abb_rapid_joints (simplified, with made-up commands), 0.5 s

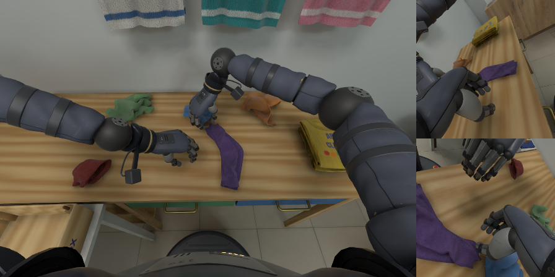R joints 79 15 -83 73 99 -79 -61, 534 3 881, 10 -20 -97, -43 87 -23, 26, tips 15 26 124, 21 68 125, 4 67 125, -13 68 122, -28 70 110. L joints 120 41 -147 134 14 -11 79, 373 72 890, 5 -15 -99, -34 93 -16, 26, tips 15 -26 124, 21 -67 125, 4 -68 125, -13 -68 122, -28 -70 109. Torso joints 655. Base. Head 0 54. Camera 123 0 1357, 58 0 -81, 0 -100 0
T_ROB_R: MoveAbsJ [78.6,15.2,-82.7,73.1,98.9,-78.7,-61.2], v10, fine, tool0;
T_ROB_R: g_MoveTo 26.4;
T_ROB_R: Set_thumb [15.3,26.1,124.3];
T_ROB_R: Set_index [21.0,67.5,125.2];
T_ROB_R: Set_middle [4.0,67.4,125.2];
T_ROB_R: Set_ring [-12.5,67.8,121.7];
T_ROB_R: Set_little [-27.9,69.7,109.6];
T_ROB_L: MoveAbsJ [120.2,40.9,-146.7,134.0,14.0,-11.0,78.6], v10, fine, tool0;
T_ROB_L: g_MoveTo 26.2;
T_ROB_L: Set_thumb [15.2,-26.3,124.4];
T_ROB_L: Set_index [20.9,-67.1,125.5];
T_ROB_L: Set_middle [3.9,-67.8,125.5];
T_ROB_L: Set_ring [-12.6,-68.0,121.5];
T_ROB_L: Set_little [-27.7,-69.9,109.3];
Set_torso [655.3];
Set_base [0.0,0.0,0.0];
Set_head [0.1,54.4];

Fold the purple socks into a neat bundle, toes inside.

T_ROB_R: MoveAbsJ [78.3,15.5,-82.1,72.8,99.7,-78.6,-61.4], v10, fine, tool0;
T_ROB_R: g_MoveTo 26.1;
T_ROB_R: Set_thumb [15.2,26.3,124.3];
T_ROB_R: Set_index [21.1,67.6,125.2];
T_ROB_R: Set_middle [3.8,67.5,125.1];
T_ROB_R: Set_ring [-12.3,67.7,121.7];
T_ROB_R: Set_little [-28.5,69.3,110.2];
T_ROB_L: MoveAbsJ [121.4,41.0,-146.8,134.3,21.7,-11.4,72.1], v20, fine, tool0;
T_ROB_L: Set_thumb [15.2,-26.0,124.6];
T_ROB_L: Set_index [21.2,-67.6,125.4];
T_ROB_L: Set_middle [4.4,-67.3,124.9];
T_ROB_L: Set_ring [-12.7,-67.8,122.1];
T_ROB_L: Set_little [-27.7,-69.7,109.4];
